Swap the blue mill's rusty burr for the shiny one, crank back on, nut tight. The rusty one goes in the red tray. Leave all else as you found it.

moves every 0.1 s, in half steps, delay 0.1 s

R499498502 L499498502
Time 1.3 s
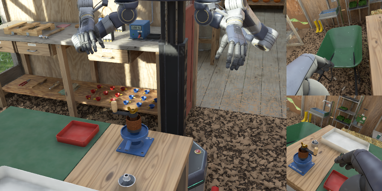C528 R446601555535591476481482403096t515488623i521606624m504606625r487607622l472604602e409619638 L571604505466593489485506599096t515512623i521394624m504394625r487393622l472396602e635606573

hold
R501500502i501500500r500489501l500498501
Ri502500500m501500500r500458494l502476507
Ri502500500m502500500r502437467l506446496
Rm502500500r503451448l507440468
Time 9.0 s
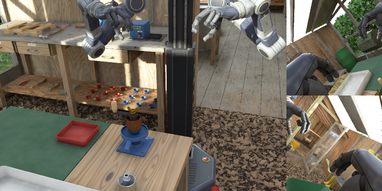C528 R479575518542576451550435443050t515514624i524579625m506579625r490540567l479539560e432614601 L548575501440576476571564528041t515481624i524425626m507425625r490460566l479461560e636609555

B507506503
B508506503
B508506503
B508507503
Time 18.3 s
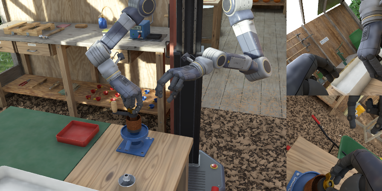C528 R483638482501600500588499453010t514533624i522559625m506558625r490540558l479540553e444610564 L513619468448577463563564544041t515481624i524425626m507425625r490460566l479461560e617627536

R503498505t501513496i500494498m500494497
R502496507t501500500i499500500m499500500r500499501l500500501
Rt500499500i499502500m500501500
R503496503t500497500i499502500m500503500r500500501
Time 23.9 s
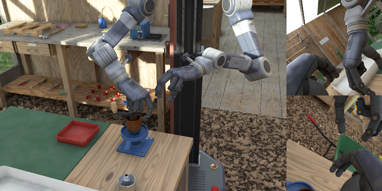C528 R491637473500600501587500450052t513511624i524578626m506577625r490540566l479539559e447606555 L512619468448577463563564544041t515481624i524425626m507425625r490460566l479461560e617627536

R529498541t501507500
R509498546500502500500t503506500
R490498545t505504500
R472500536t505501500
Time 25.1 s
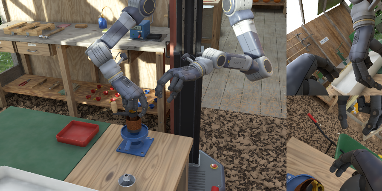C528 R485637476500600501586500450047t516515625i524578626m506577625r490540566l479539559e445607558 L512619468448577463563564544041t515481624i524425626m507425625r490460566l479461560e617627536

hold
R501498502
hold
R500500506500498500500t500505500i500495500m500496501
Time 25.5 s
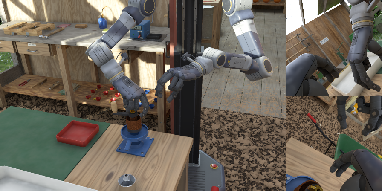C528 R486637476500600500586500450047t515516625i524578626m506577625r490540566l479539559e445606558 L513619468448577463563564544041t515481624i524425626m507425625r490460566l479461560e617627536

R496500515500492500500
R494500523498488499500t500505500i500494500m500495500
R491500525498488499500t500505500i500494500m500494500
R491502525500488500500t500505500i500494500m500494500
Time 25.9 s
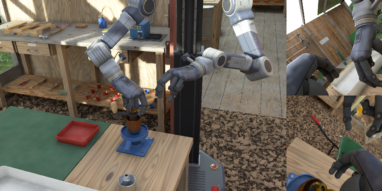C528 R485637479500600499589499455036t515521625i524572626m506572626r490540566l479539559e444607559 L513619468448577463563564544041t515481624i524425626m507425625r490460566l479461560e617627536

R492502523500488500500t500505500i500494500m500495500
R495500517500490500500t500505500i500494500m500494500
R499500510t500505500i500494500m500494500
Rt500505500i500494500m500494500
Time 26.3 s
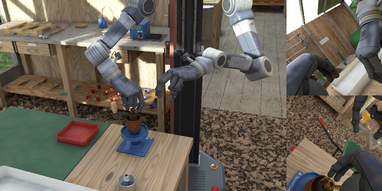C528 R483637483500600499593499462022t515527625i524564626m506564626r490540566l479539559e444608562 L513619468448577463563564544041t515481624i524425626m507425625r490460566l479461560e617627536

Rt500505500i500494500m500494500
Rt500506500i500494500m500494500
R501498502t500504499i499497499m500498499
Rt501509497i499496498m500497498r500501498l500500499
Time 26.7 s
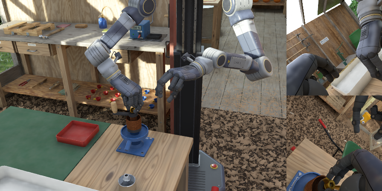C528 R483637483501600500593499462013t515530625i524558626m506559626r490540566l479539559e444608562 L513619468448577463563564544041t515481624i524425626m507425625r490460566l479461560e617627536

Ri499497498r500500497l500500498
Rt501510497i499495499m500494498l500500497
Rt500511498i499494499r500500497
Rt501512497m500493497l500501498
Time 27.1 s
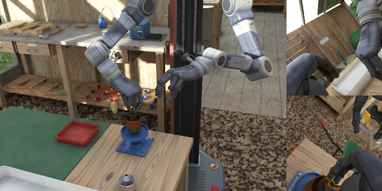C528 R483637483501600500593499462012t515532624i524558626m506559626r491540563l479539557e444608562 L513619468448577463563564544041t515481624i524425626m507425625r490460566l479461560e617627536

hold
Rt501514496i499494498m499492497r500501497l501501498
Rt501516495i499493497m499491496l500501498
hold
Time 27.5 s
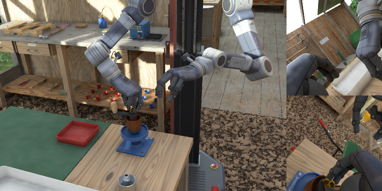C528 R483637483501600500593499462011t515532625i524557626m506559626r491541560l479541555e444608562 L513619468448577463563564544041t515481624i524425626m507425625r490460566l479461560e617627536

R502496501500494500500t502518494i498493497m500490495r499501498l500500498
R502488501500486500500t502513496i499495498m500492496r499501498l500501498
R498480499499482502500r500501498
R495476495499486502500r500501498l500501499
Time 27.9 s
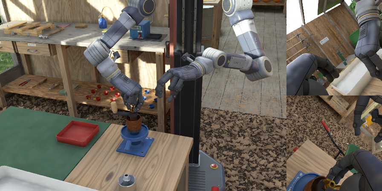C528 R483636483500600500595499469010t515533624i524556625m506559626r490542558l478542552e444607560 L513619468448577463563564544041t515481624i524425626m507425625r490460566l479461560e617627536

R486486484500496500500l500500499
R472508466500510500500
R455530449500522500500e503486482 L490500508503496497500
R440546439500530500500 L472504513511488490500
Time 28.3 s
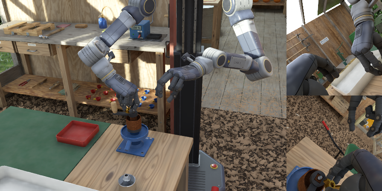C528 R478636477500600500595500467009t515533624i524556625m506559626r490542556l478542551e444603556 L513619468448577463563564545041t515481624i524425626m507425625r490460566l479461560e617627536

R428562450498534499500t501513496m499491496 L448510524519480482500
R422574473498536499500t501514496m499490496 L428516531527470474500
R420582498498536499500t501516495i498494498m499489495 L416516536530464471500
R422586515498534501500 L410514536533462469500
